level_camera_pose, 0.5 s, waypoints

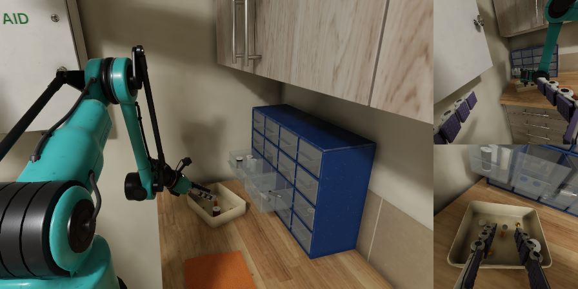R -51 545 869, 71 60 36, 45 0 -89, 40. L -600 245 658, 82 7 57, 57 -2 -82, 116. Camera 625, -1 37 93, 100 3 0
R487636467571560536545500411040 L350561415582507557557498418116

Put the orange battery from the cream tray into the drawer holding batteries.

R493644470571560536545499411040
